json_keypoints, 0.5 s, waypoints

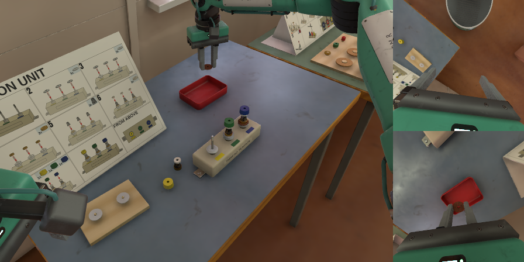R 508 -773 128, 0 1 -100, 83 56 0, 27. L 537 -40 306, 0 0 -100, 0 100 0, 110. Base. Camera 326 34 636, 20 -70 -69, -97 -24 -3
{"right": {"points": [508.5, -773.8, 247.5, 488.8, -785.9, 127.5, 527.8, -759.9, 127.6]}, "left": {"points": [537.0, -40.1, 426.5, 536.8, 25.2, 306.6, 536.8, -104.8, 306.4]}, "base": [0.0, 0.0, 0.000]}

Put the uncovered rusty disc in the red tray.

{"right": {"points": [520.7, -814.9, 181.1, 504.0, -823.8, 61.1, 538.5, -806.7, 61.2]}, "left": {"points": [537.3, -40.3, 426.3, 537.2, 25.0, 306.5, 537.2, -105.0, 306.1]}}
